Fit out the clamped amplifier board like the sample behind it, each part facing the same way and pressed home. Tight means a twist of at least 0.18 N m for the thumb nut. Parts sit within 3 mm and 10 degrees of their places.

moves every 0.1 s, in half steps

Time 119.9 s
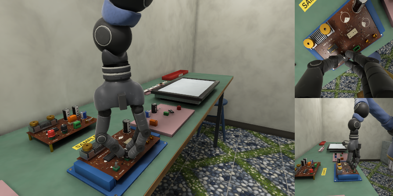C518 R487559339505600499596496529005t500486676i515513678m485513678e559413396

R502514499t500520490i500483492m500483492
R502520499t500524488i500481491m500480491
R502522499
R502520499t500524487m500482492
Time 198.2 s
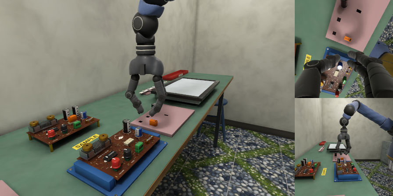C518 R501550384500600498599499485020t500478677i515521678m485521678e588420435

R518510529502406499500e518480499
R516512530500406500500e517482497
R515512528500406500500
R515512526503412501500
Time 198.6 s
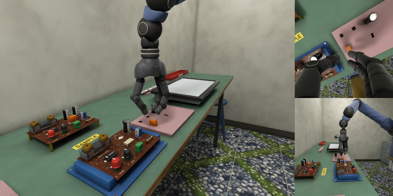C518 R505553390500600499586500550021t500477677i515521678m485521678e592415434

R516514523503422501500
R510516517502440499500
R507514512500458500500
R503508505500478500500
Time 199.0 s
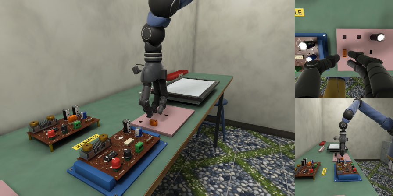C518 R507556395500600500555500583021t500477677i515521678m485521678e593414434

hold
hold
hold
R500512496e489506497
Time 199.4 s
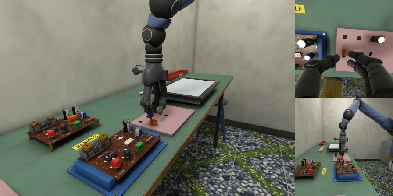C518 R507557395500600500553500585021t500477677i515521678m485521678e594414434

R500526496502498499500
R498534497
R499530498
R501524497
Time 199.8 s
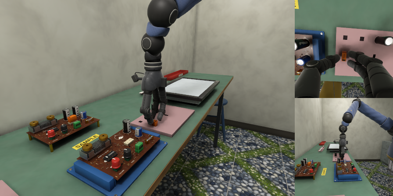C518 R507564395501600500552500585021t500477677i515521678m485521678e590417434

R501516497
R501506497
hold
Rt500504500i500496500m500496500
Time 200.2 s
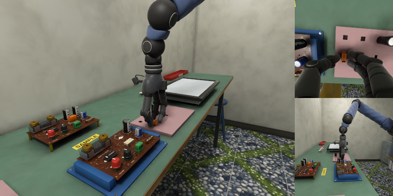C518 R507566395500600500552500585021t500478677i515521678m485521678e589418435

Rt500505500i500495500m500495500
Rt500505500i500495500m500495500
Rt500505500i500495500m500495500
Rt500501500i500495500m500495500
Rt500509496i500493497m500493497
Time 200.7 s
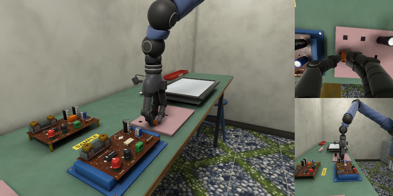C518 R507565395500600500552500585011t500482677i515516679m485516679e589418435

Rt500519491i500486494m500486494
Rt500527486i500481491m500481491
Rm500481491
R501490497i500480491m500480491
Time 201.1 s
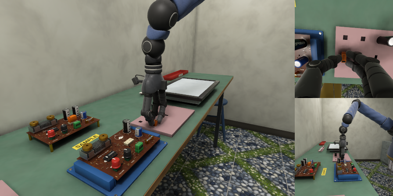C518 R507566395500600500552500585008t500484676i515514678m485515678e589418435

R501482497
R501478497
R501478497
R499476498
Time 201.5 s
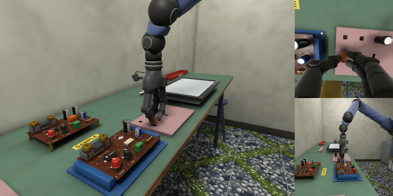C518 R507562395500600500552500585008t500484676i515514678m485515678e591416434

R499476498
R499484498
hold
R501498497
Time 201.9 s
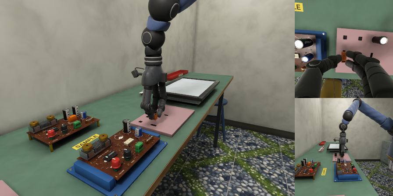C518 R507559395500600500552500585008t500484676i515514678m485515678e592414434

hold
R499494494500504500500
R491474482500520500500
R483456464500542500500
R470450443500566500500e479496480
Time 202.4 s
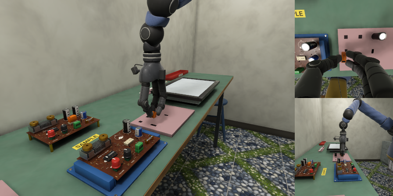C518 R505555392500600500564500577008t500484676i515514678m485515678e591414433

R462460429500584500500e463506478
R459470424499592498500e454518478
R459478424499594498500e452526482
R462486425499592498500e448532483
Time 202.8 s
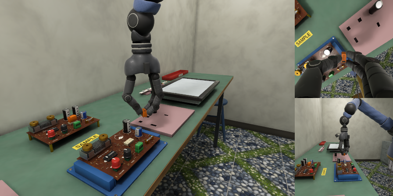C518 R497548377502600499597499524008t500484676i515514678m485515678e583416428

R462490425500592500500e445534479
R462500425501590497500
R463514427501590497500
R470528443501570497500
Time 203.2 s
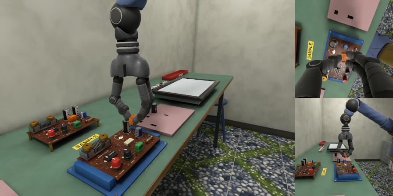C518 R489548362503600497591496460008t500484676i515514678m485515678e571424423

R485540467500538500500
R496534489501514502500
hold
hold
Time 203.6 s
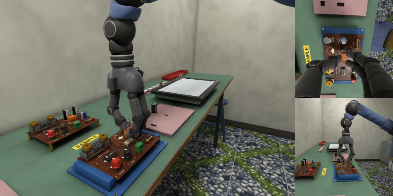C518 R487555358503600498583496444008t500484676i515514678m485515678e566430422

hold
hold
R499500498
hold
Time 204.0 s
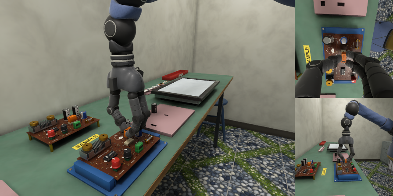C518 R487555358503600497583496444008t500484676i515514678m485515678e566430422

R499498498
hold
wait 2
R501506497499500498500t500530484i500475488m500475488
R500512496t500531483i500474487m500474487
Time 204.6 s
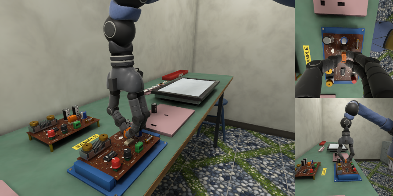C518 R487556358504600497583495444008t500484676i515514678m485515678e566430422

R498512497e493510500
R501510497e495506499
R501510497t500532483e496506500
R501512497
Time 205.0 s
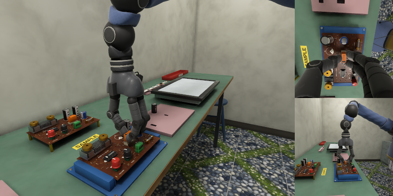C518 R487558358504600497583495444007t500484676i515514678m485515678e565431422

R499516498
R501524497
R501530497
R499534498
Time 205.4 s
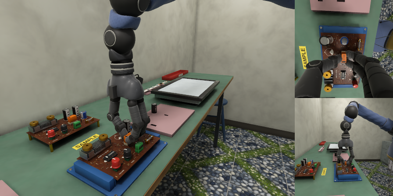C518 R487560358503600497583496444007t500485675i515514677m485515677e564433422

R501530497499498498500
hold
hold
R502514496500500500500
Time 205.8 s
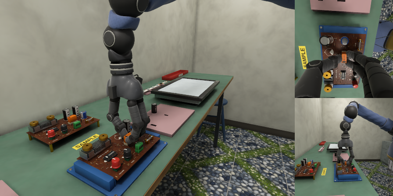C518 R487560358504600496583495445007t500485675i515515677m485515677e564433422

R502502496t500524488i500480492m500480492
R501500497t500509497i500493498m500493498
Rt500499500i500501500m500501500
R502500496t500498500i500502500m500502500
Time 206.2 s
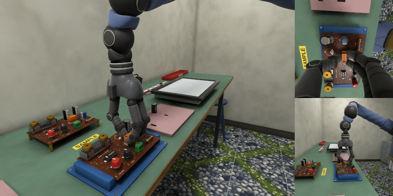C518 R487560358504600496583495444011t500483676i515516678m485517678e564433422

hold
hold
R501496497t500497500i500503500m500503500
R501474497t500491500i500508500m500508500
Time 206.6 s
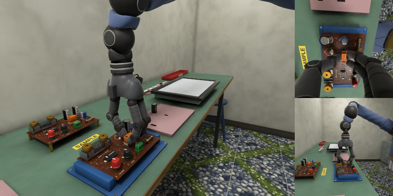C518 R487559358504600496583495445015t500481676i515518677m485519677e564433423

R502452503502502503500t500489500i500508500e521464497
R512436528504510523500t500493501i500506501e565444526
R525434553509520546500i500503501m500503501e608446568
R536450579510526559500e630472597
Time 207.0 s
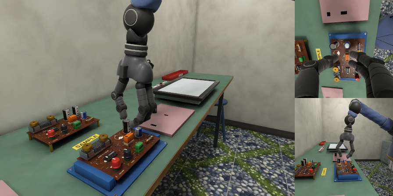C518 R490547366482598502576515437031t500472676i515526678m485526678e577423428

R539472588510530564500i500501500e627498599
R537486597506534552500e613512586
R537490604500536535500e600516573
R536496611496538516500e589518563
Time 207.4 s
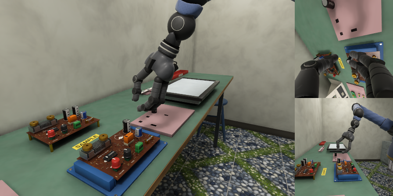C518 R497544388454588513550538422032t500472677i515526678m485526678e601423446

R537500613492538507500e580524555
R535506617488538491500e568522543
R532510619480538470500
R527518612474538453500
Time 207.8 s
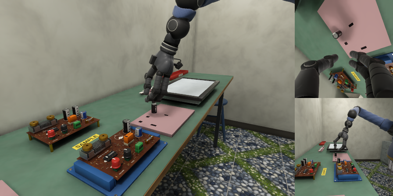C518 R504546413468594513530523407032t500472677i515526678m485526678e615427455

R523526600470536443500
R516530574475528450500e453514488
R511532545482516466500e455506483
R506522517492508484500
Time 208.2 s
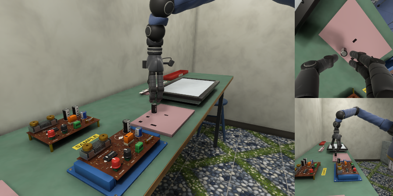C518 R508553427498600499517500401032t500472677i515526678m485526678e610430454

R502508503
hold
R499498498
hold
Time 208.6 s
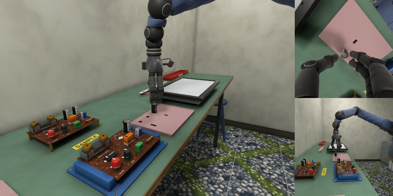C518 R509554427500600499516499401032t500472677i515526678m485526678e608430454

hold
R501512497502502499500
R501524497
R501532497
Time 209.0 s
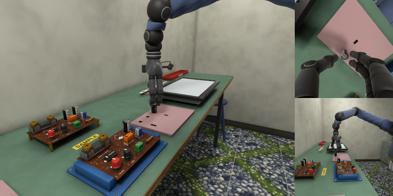C518 R509558427500600500515500401032t500472677i515526678m485526678e607432454

R499528498
R501522497
R501514497
hold
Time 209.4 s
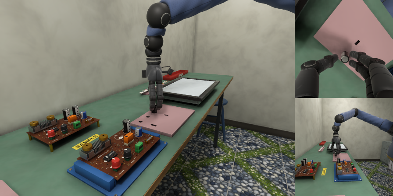C518 R509562427500600500515500401032t500472677i515526678m485526678e606435455

hold
Rt500504500i500496500m500495500
Rt500505500i500495500
Rt500505500i500495500m500494500
Rt500505500i500495500m500494500
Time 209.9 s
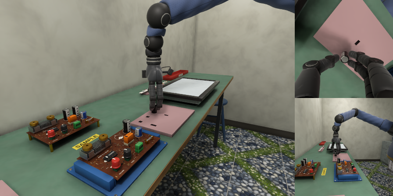C518 R509562427500600500515500401023t500476677i515522678m485522678e606435455

Rt500505500i500495500m500494500
Rt500505500i500495500m500494500
Rt500501500i500495500m500494500
Rt500504498i500497498m500497498
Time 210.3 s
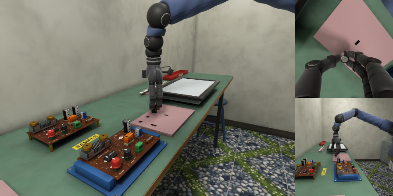C518 R509562427500600500515500401015t500479677i515518679m485517679e606435455

Rt500512495i500492496m500492496
Rt500519491i500487494m500488494
Rt500519492i500486495m500487495
R501490497i500486495m500487495
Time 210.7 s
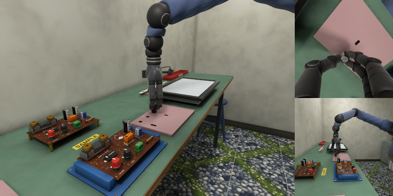C518 R509562427500600500515500401012t500482675i515518678m485516678e606436455

R501482497
R499478498
R499478498e500488496
R501476497
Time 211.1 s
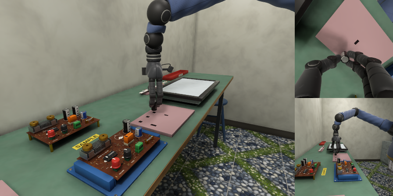C518 R509559427500600500515500401012t500482676i515518678m485516678e606433455

R500474496
R501484497
hold
hold
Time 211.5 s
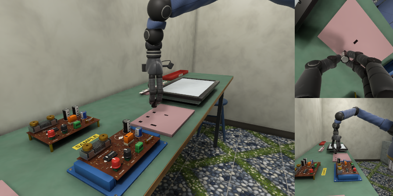C518 R509556427500600500515500401012t500482676i515518678m485516678e607431454

hold
R488480472500520500500
R474466445500540500500
R461460416500560500500e452498475
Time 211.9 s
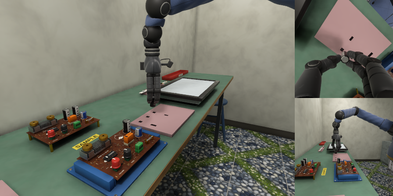C518 R506553423500600500502500400012t500482676i515518678m485516678e604431453

R451464399498574501500e442504469
R447468389498582501500e434510467
R446472388498586501500e430516465
R446476388497586499500e426518463
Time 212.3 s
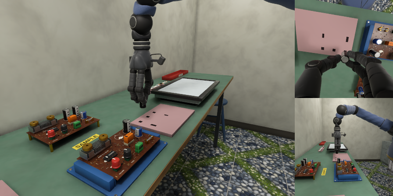C518 R496546401500600499448499415012t500482676i515518678m485516678e591431445

R445478386496586500500e426520458
R445480386497586499500
R447486385498588501500
R453506398498578501500e433518451
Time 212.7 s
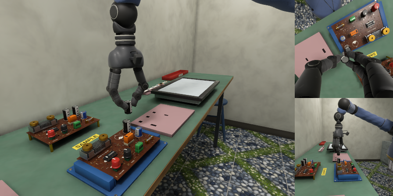C518 R484542378500600497408499462012t500482676i515518678m485516678e575435435

R464534421497560499500e447500450
R478548452497536499500e466488460
R492550479498516501500e485498483
R501536497
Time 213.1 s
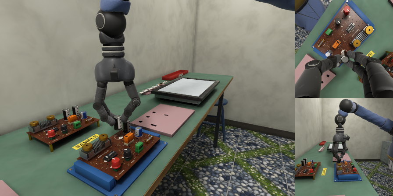C518 R479551366500600496400500491012t500482676i515518678m485516678e567434426

R501516502
hold
hold
R501498497
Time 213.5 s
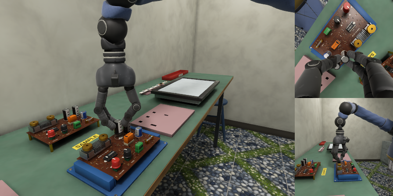C518 R479553367500600496400499491012t500482676i515518678m485516678e567435427

R502502499504498502500t500525488i500478491m500480491
R501508502505496504500t500530484i500474488m500475488
R502510499t500531484
R501510497i500474488
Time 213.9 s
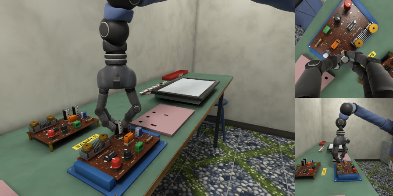C518 R479555367498600498401498489011t500483675i515517677m485515677e567435427

R501510497
R499512498
R501516497
R501522497
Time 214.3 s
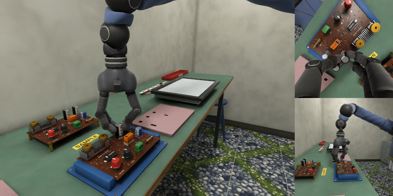C518 R479557367498600498401498489011t500483675i515517677m485515677e566437427

R501528497
R499530498
R500528496
hold
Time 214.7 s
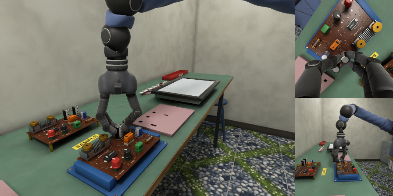C518 R479558367497600498401497489010t500483675i515517677m485515677e566438428

hold
R500514496
R500500496t500524488i500481492m500481492e500496496
R500498496t500508497i500493498m500493498
Rt500499500i500501500m500501500
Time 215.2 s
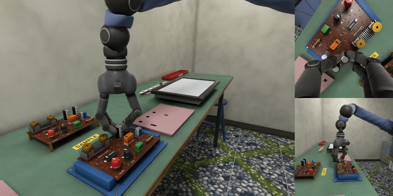C518 R479558367498600498401498489011t500482675i515517677m485515677e566437427

Rt500499500i500502500m500502500
Rt500498500i500503500m500503500
Rt500497500i500504500m500504500
Rt500494500i500506500m500509500
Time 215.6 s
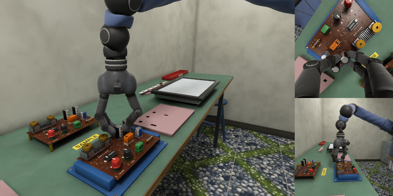C518 R479558367498600498401498489019t500478675i515521677m485519677e566437427

Rt500494501i500505501m500510501
Rt500496501
Rm500502501
R500494500i500501500
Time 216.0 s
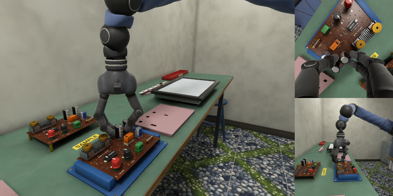C518 R479558367498600498401498489030t500473676i515525678m485527678e566437427

R499474498
R501448497
R506418494502500503500e526454496
R518400491501500509500t500496500i500505500m500504500e543442505
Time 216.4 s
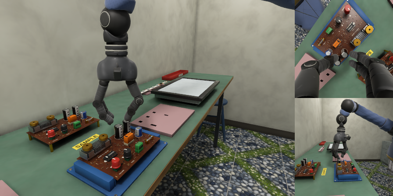C518 R480546367496600498401496489030t500473676i515525678m485526678e569432427

R545396482503500524500t500490500i500510500m500510500e575442532
R572410473504500537500m500509500e602452558
R593438465506500548500e612468566
R596464466505500551500e600482561
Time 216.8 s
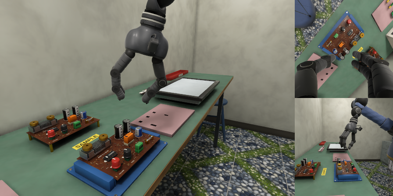C518 R495530362468595502406468489049t500463676i515535678m485535678e588420436

R579486469502500543500e572496546
R556494476502500531500
R528500485502500515500
hold
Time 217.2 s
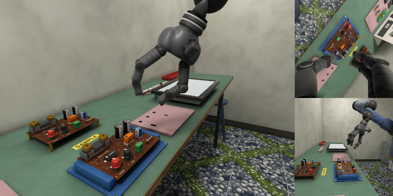C518 R504528358450586504414451489049t500463676i515535678m485535678e598418441

hold
hold
hold
hold
